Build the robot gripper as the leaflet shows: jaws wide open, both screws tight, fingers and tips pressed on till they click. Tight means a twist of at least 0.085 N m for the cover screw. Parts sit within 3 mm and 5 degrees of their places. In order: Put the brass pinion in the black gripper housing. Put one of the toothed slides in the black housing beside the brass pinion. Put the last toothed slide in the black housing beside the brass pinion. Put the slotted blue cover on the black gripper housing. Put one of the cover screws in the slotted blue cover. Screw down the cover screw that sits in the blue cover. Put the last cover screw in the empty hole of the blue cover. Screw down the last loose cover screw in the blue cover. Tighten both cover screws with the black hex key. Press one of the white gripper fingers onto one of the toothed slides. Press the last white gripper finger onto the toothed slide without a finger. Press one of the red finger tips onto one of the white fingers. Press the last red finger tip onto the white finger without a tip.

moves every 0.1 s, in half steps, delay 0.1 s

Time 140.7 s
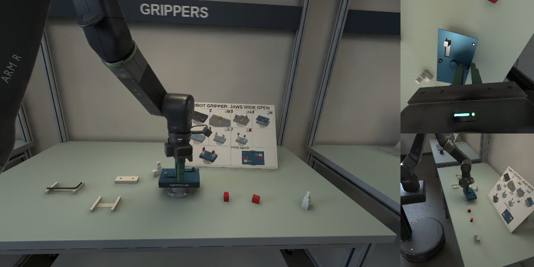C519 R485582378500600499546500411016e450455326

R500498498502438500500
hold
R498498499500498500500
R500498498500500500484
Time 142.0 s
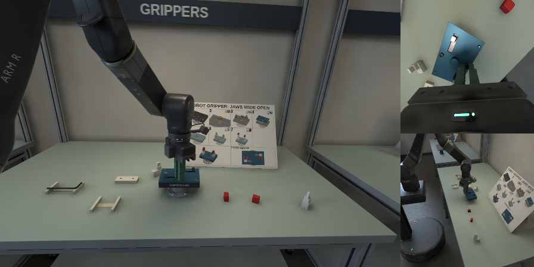C519 R485582378500600500558500418009e450455326

R498500499500606500500
R498500499500608500500
R498500499500608500500
R498500499500606500500
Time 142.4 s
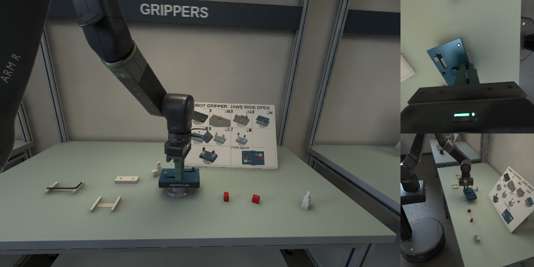C519 R485582378500600500470500405009e450455326

R498500500500608500500
R498500500500608500500
R498500500500606500500
R500500500500606500500
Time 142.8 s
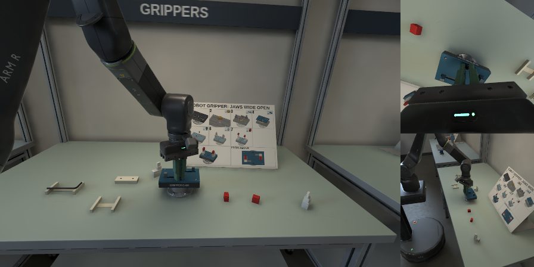C519 R485582378500600500410500456009e450455326

R500500500502608500500
R500500500502608500500
R500500500500608500500
R500500500500608500500
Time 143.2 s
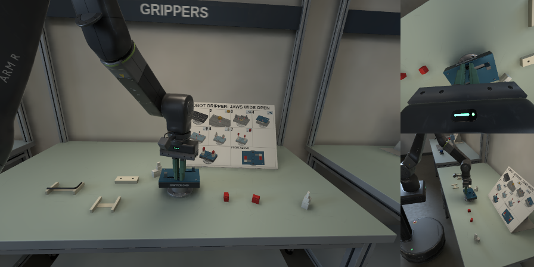C519 R485582378500600500407500536009e450455326

R500500500502608500500
R500500500502608500500
R500500500500606500500
R500500500500606500500
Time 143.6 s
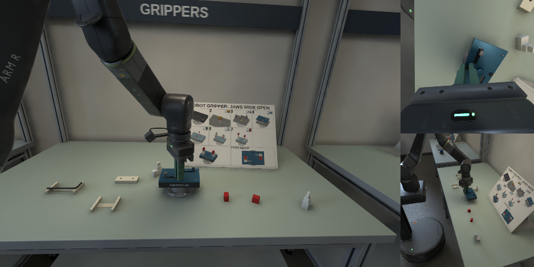C519 R484582378500600500463500593009e450455326

R502500500502608500500
R502500500501608498500
R502500500500608498500
R501500498500608500500
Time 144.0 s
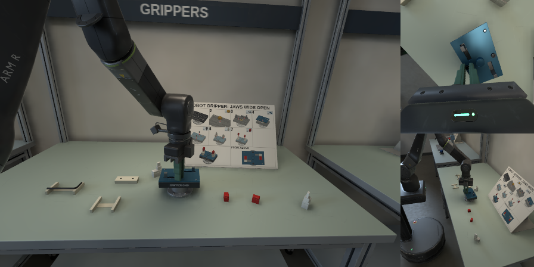C519 R484582378500600500543500591009e450455326

R501500498502606500500
R501500498500606498500
R500500498500608498500
R500500498500600500514
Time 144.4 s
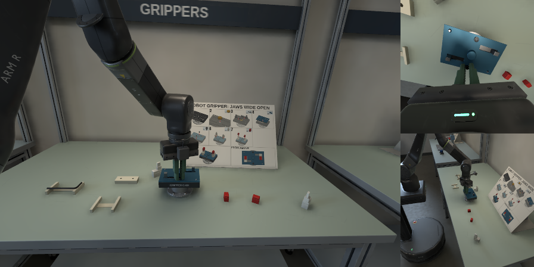C519 R485582378500600499595500531009e450455327

R500500498500562500507
R500500498500522500500
R500498498
hold
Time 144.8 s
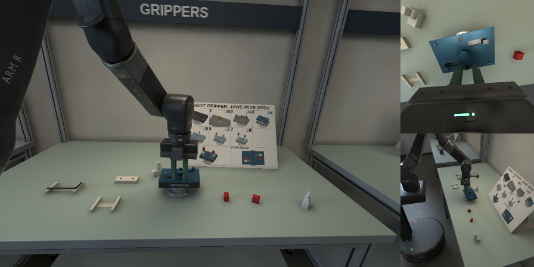C519 R485583378500600500600500493023e450455327

hold
hold
hold
R500500498500454500500
R500500498502408500500
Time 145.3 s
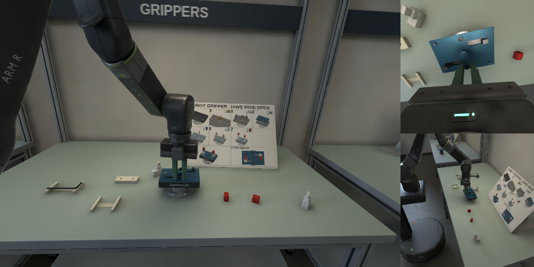C519 R485582378500600500600500493016e450455327

R500498498502394500500
R498498499500394500500
R498498499500392500500
R500498498500392500500
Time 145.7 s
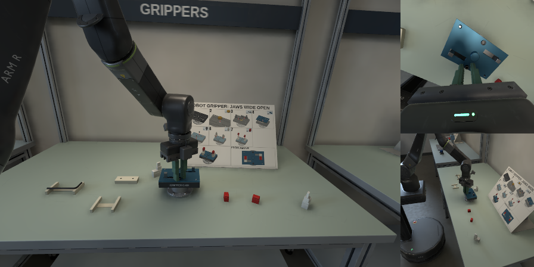C519 R485583378500600500571500571016e450455327

R499498496500394500500
R498498499500394500500
R498498499500392500500
R500500498500392500500
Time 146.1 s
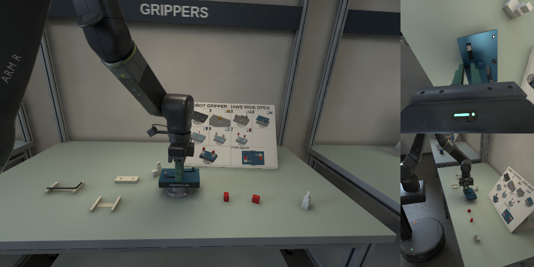C519 R485582378500600500497500600016e450455326

R500500498500392500500
R500498498500392500500
R498498499500394500500
R498498499500394500500
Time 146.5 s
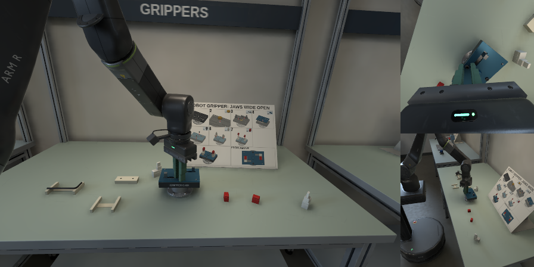C519 R485583378500600500432500573016e450455327

R500498498500392500500
R500498498500392500500
R500498498500392500500
R498498499500392500500
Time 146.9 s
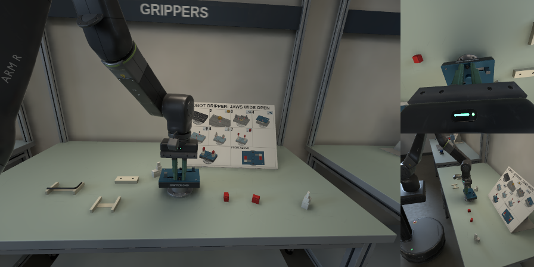C519 R485582378500600500401500490016e450455326

R498500499500394500500
R500500498502394500500
R500498498502392500500
R500498498500392500500
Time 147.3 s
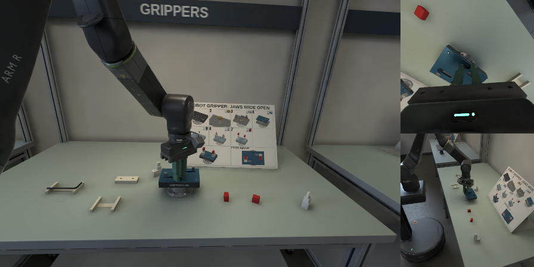C519 R485583378500600500439500420016e450455327

R498498499500392500500
R500498498500394500500
R500498498500394500500
R500498498500392500500
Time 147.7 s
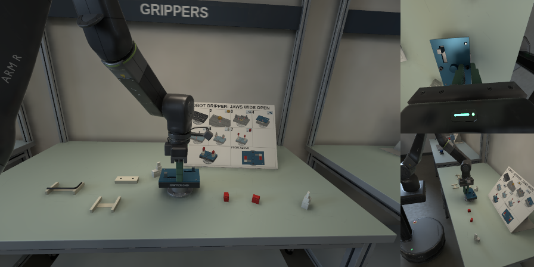C519 R485582378500600500517500401016e450455326

R498498499500392500500
R498498499502400500500
R500500498502438500500
hold
